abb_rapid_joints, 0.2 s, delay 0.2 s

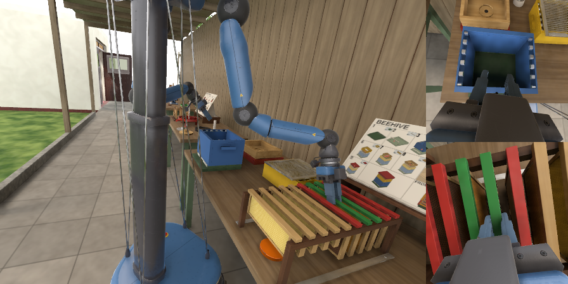R joints 62 9 78 -21 -74 62, 221 -653 858, -21 -35 -91, -86 51 0, 20. L joints -1 -24 130 24 -74 -37, 399 125 1009, 51 -39 -77, -61 -79 0, 36. Torso joints 809. Base. Camera -564 -690 1227, 75 59 -29, 64 -76 9
T_ROB_R: MoveAbsJ [62.4,8.5,77.7,-21.2,-74.1,61.8], vmax, fine, tool0;
T_ROB_R: g_MoveTo 19.7;
T_ROB_L: MoveAbsJ [-0.8,-23.5,129.9,23.6,-73.7,-36.8], vmax, fine, tool0;
T_ROB_L: g_MoveTo 35.9;
Set_torso [809.2];
Set_base [0.0,0.0,0.0];

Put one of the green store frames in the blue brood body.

T_ROB_R: MoveAbsJ [62.3,7.9,82.9,-20.8,-78.3,60.1], vmax, fine, tool0;
T_ROB_R: g_MoveTo 0.0;
T_ROB_L: MoveAbsJ [-0.6,-23.6,129.9,23.7,-73.7,-37.0], vmax, fine, tool0;
Set_base [-0.1,0.0,0.0];
